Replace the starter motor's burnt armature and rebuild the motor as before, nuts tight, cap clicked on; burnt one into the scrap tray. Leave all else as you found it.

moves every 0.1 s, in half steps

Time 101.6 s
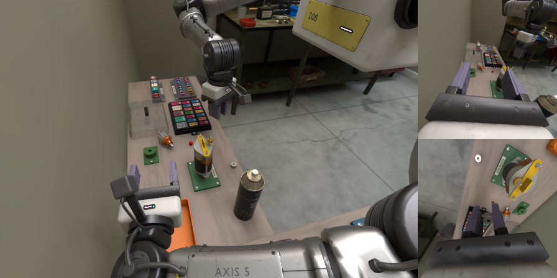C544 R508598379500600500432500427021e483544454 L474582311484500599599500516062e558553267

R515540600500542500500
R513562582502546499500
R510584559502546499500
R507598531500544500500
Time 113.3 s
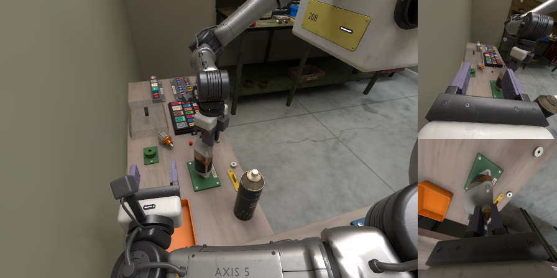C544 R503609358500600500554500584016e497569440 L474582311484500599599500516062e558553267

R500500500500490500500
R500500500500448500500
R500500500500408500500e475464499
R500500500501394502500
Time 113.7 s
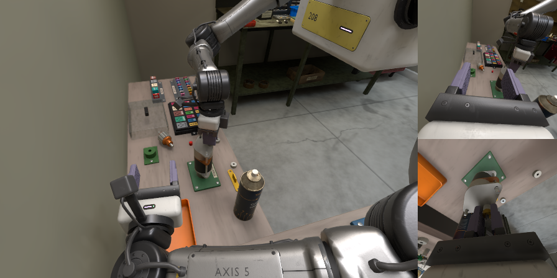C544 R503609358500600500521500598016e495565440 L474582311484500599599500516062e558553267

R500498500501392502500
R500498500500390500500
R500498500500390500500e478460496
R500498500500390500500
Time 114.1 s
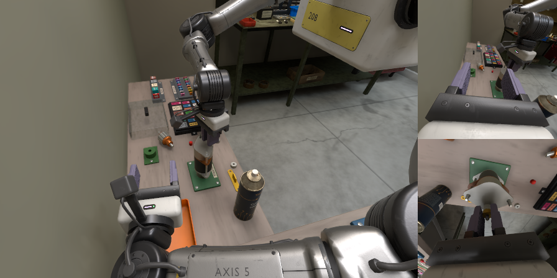C544 R503609358500600500433500575016e490557439 L474582310484500599599500516062e558553268

R500498500500392500500
R500498500501392502500
R500498500500390500500e483462492
R500498500500390500500
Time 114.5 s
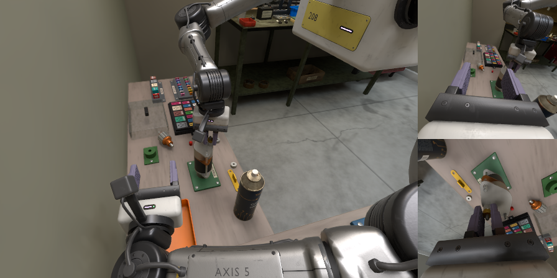C544 R503609358500600500400500501016e486550438 L474583311484500599599500516062e558553268

R500498500501390502500
R500498500501392502500
R500498500500390500500
R500498500500390500500e490466488
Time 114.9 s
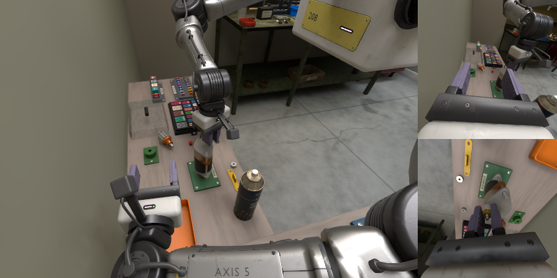C544 R503609358500600500425500434016e484543436 L474582311484500599599500516062e558553268

R500498500500390500500
R500498500500392500500
R500498500498390501500
R500498500498390501500
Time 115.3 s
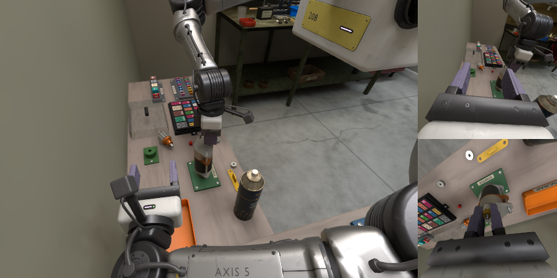C544 R503609359500600500509500400016e483537434 L474582311484500599599500516062e558553268

R500498500501392502500e494468487
R500498500501390502500
R500498500500390500500
R500498500500390500500
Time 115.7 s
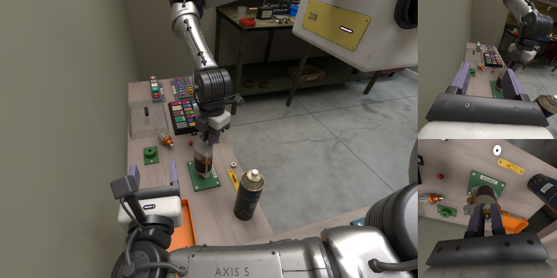C544 R503609359500600500580500440016e482532431 L474583311484500599599500516062e558553268

R500498500500400500510
R500498500500438500507
R500498500500486500500
R500500500500544500500e500500500
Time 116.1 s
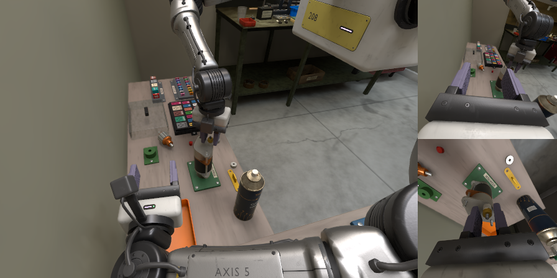C544 R503608359500600500596500472026e481529430 L474582311484500599599500516062e558553268

R500500500500588500500
R500500500500606500500
R500500500500608500500
R500500500500608500500
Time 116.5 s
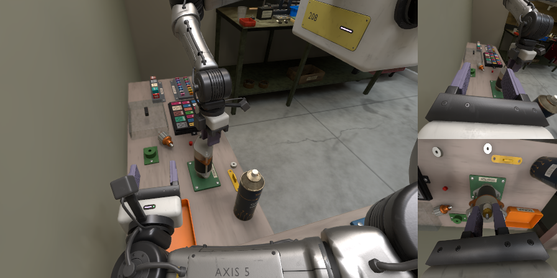C544 R503608359500600500552500415023e482533432 L474583310484500599599500516062e558553268

R500500500500610500500
R500500500500610500500
R500502500500608500500e505522509
R500502500500608500500
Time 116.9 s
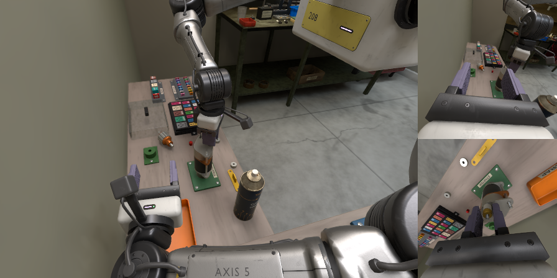C544 R503609358500600500463500407023e483539434 L474582310484500599599500516062e558553268

R500500500500608500500
R500500500500610500500
R500500500500608500500
R500500500500608500500e508524506
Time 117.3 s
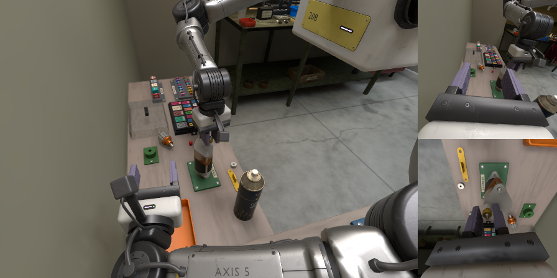C544 R503609358500600500406500465023e485545437 L474583311484500599599500516062e558553268

R500500500500610500500
R500500500500608500500
R502500499500608500500
R500500500500608500500e512530507
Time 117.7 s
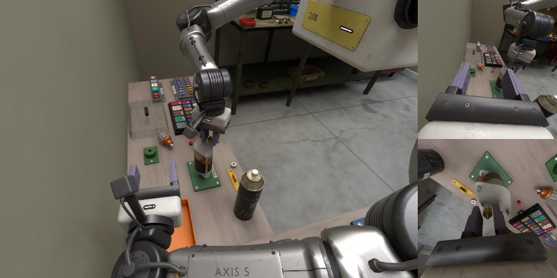C544 R503608358500600500411500546023e487552438 L474583311484500599599500516062e558553268

R500500500500610500500
R500500500500608500500
R500502500500608500500
R500502500500608500500e518532505
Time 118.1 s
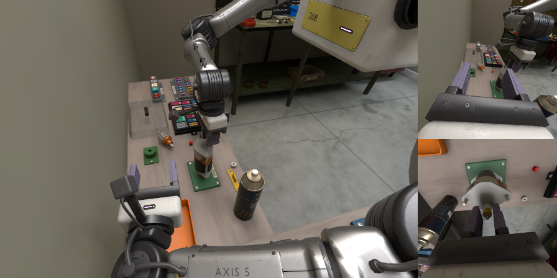C544 R503609358500600500474500596023e491559439 L474582310484500599599500516062e558553267

R500500500500600500477
R500500500500562500500
R500500500500524500500
hold
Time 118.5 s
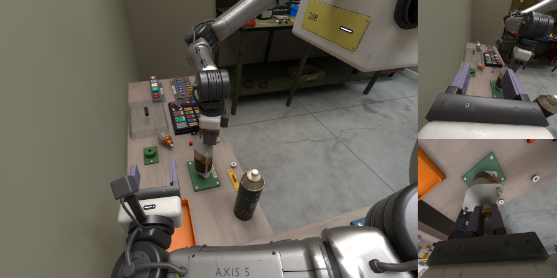C544 R503608358500600500513500599017e494564440 L474582310484500599599500516062e558553267

R500500500500502500500
hold
hold
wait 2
R500500500500454500500
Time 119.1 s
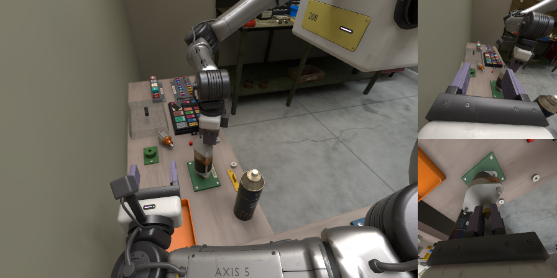C544 R503609358500600500509500600016e494564440 L474582311484500599599500516062e558553267

R500500500500406500500e479466498
R500500500500392500500
R500500500500392500500
R500500500500392500500e482462495
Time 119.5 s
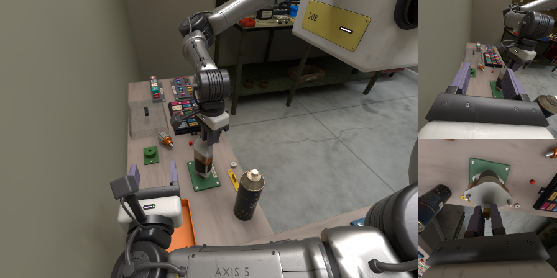C544 R503608358500600500441500581016e489557439 L474583311484500599599500516062e558553267

R500500500500392500500
R500500500500392500500
R500500500500392500500
R500500500500390500500e487468491
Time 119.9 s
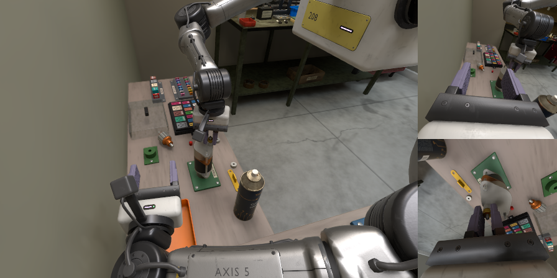C544 R503608358500600500400500501016e486549437 L474583311484500599599500516062e557553268

R500500500500390500500
R500500500500392500500
R500500500500392500500e491470490
R500500500500392500500
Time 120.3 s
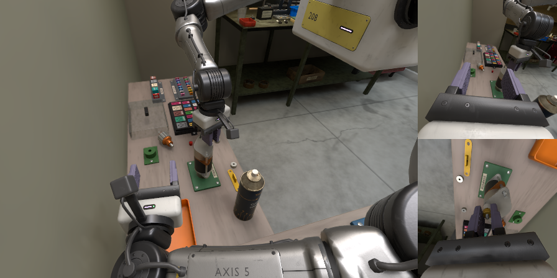C544 R503608358500600500432500427016e484542436 L474582311484500599599500516062e558553268

R500500500500392500500
R500500500500390500500e493470490
R500500500500390500500
R500500500500392500500
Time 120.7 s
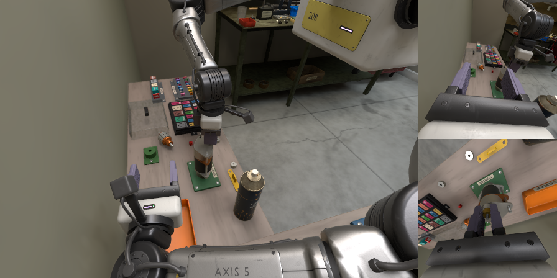C544 R503608359500600500508500400016e482536433 L474582310484500599599500516062e558553268

R500500500498392501500
R500500500498390501500
R500500500501390502500e496472487
R500500500501392502500
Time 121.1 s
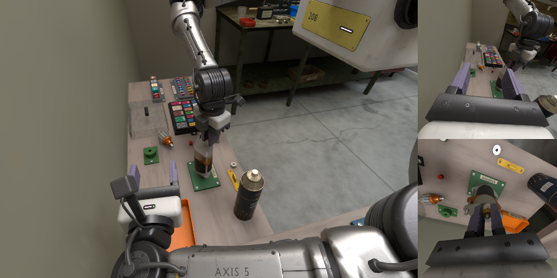C544 R503608359500600500579500439016e482531431 L474583311484500599599500516062e558553268

R500500500500400500510
R500500500500434500507
R500500500500478500500
R500500500500536500500
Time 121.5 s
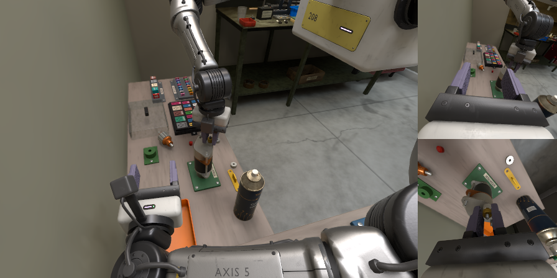C544 R503608359500600500595500469023e481529430 L474582310484500599599500516062e558553267

R500500500500586500500
R500500500500606500500e502516508
R500500500500608500500
R500500500500610500500
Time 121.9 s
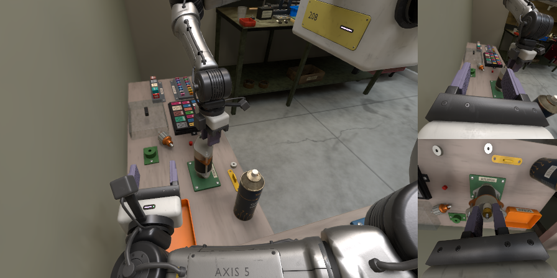C544 R503608359500600500545500411023e482532432 L474582310484500599599500516062e557552268

R500500500500610500500
R500500500500608500500
R500500500500608500500e504520507
R500500500500610500500
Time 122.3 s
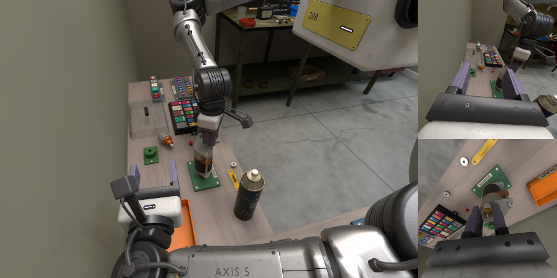C544 R503608358500600500464500407023e483538434 L474583311484500599599500516062e557553268

R500500500500608500500
R500500500500608500500
R500500500500608500500e508528506
R500502500500608500500
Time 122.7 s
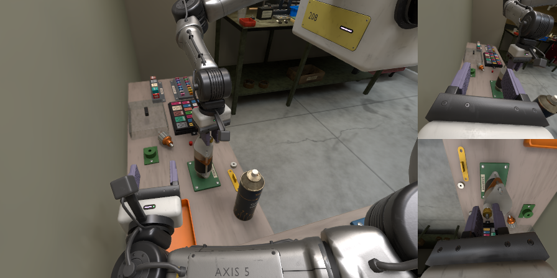C544 R503608359500600500407500463023e484544436 L474583311484500599599500516062e558553268

R500500500500608500500
R500500500500610500500e510526506
R500500500500610500500
R500500500500608500500
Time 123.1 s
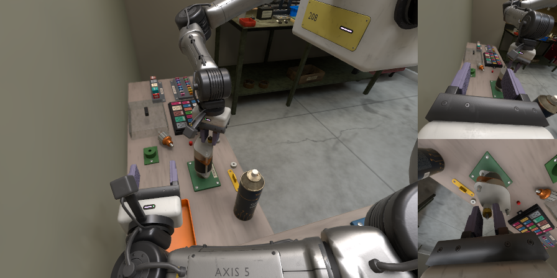C544 R503608359500600500410500544023e487550438 L474582310484500599599500516062e558553267

R502502499500608500500
R500502500500610500500e516532506
R500500500500608500500
R498500501500608500500
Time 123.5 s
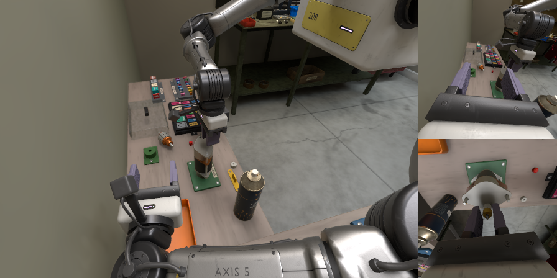C544 R503608358500600500472500596023e490558439 L474582310484500599599500516062e558553268

R500500500500602500477
R502500499500566500500e511518503
R500500500500520500500
R498500501500462500500
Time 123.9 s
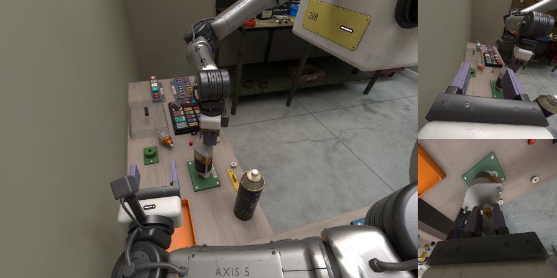C544 R503608358500600500506500600021e493562440 L474582310484500599599500516062e557553268

R500500500500416500500
R500500500500396500500
R500500500500390500500e478460496
R500500500500390500500
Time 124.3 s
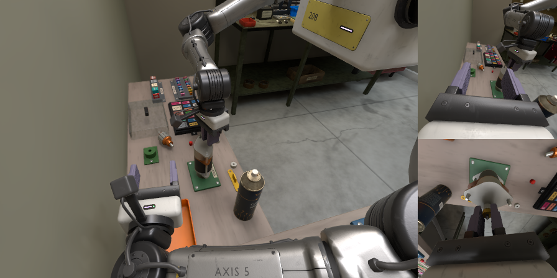C544 R503608358500600500433500574016e489556439 L474583311484500599599500516062e557553268

R500500500500392500500
R500500500500392500500
R500500500500390500500
R500498500500390500500e485464492
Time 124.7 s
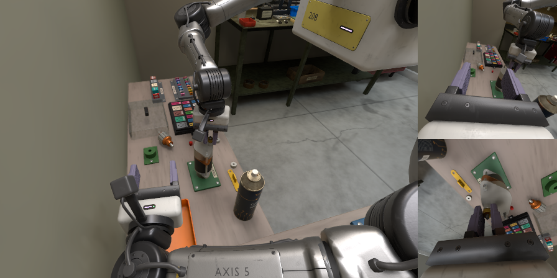C544 R503608358500600500400500501016e486549437 L474583311484500599599500516062e557553268

R500498500500392500500
R500498500500392500500
R500500500500390500500
R500498500500392500500e491468490
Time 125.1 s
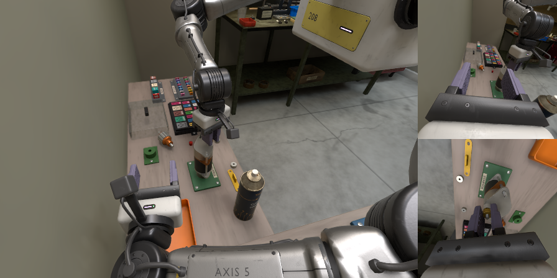C544 R503608358500600500432500427016e484542435 L474582311484500599599500516062e558553267

R500498500500392500500
R500498500500390500500
R500498500500390500500
R500498500500392500500e495470489
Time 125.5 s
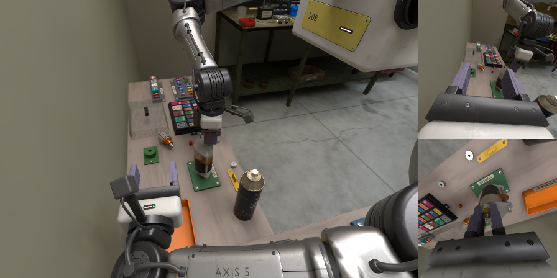C544 R503608359500600500498500400016e482536433 L474582311484500599599500516062e558553267

R500498500498392501500
R500498500500390500500
R500498500501390502500
R500498500500392500500
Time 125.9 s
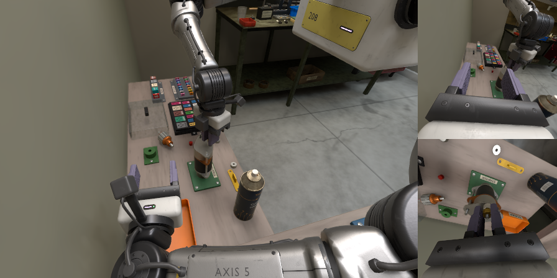C544 R503608359500600500579500438016e482531431 L474583310484500599599500516062e558553268

R500498500500398500510e497476490
R500498500500434500507
R500498500500472500500
R500500500498492501500
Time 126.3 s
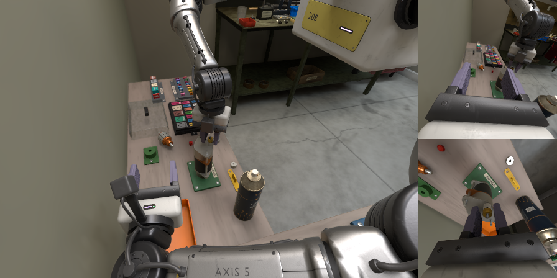C544 R503608359500600500597500476026e481528430 L474582311484500599599500516062e558553267

hold
R500500500500500500500
hold
hold
hold
